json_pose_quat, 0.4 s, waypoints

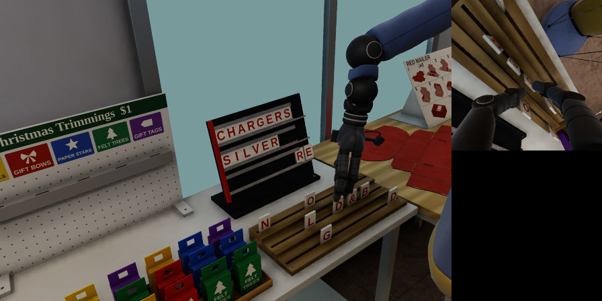R 520 -275 86, 3 24 -97, -63 76 16, 30, tips 0 -12 177, 15 18 178, -15 62 178. Camera 77 490 627, 69 -58 -43, -67 -74 -9
{"arm": {"position": [0.520, -0.275, 0.086], "rotation": [0.054, -0.329, 0.937, 0.107], "gripper": 0.030, "thumb": [0.000, -0.012, 0.177], "index": [0.015, 0.018, 0.178], "middle": [-0.015, 0.062, 0.178]}}

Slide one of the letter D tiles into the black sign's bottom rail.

{"arm": {"position": [0.518, -0.276, 0.052], "rotation": [0.058, -0.331, 0.936, 0.106], "gripper": 0.031, "thumb": [0.000, -0.013, 0.177]}}
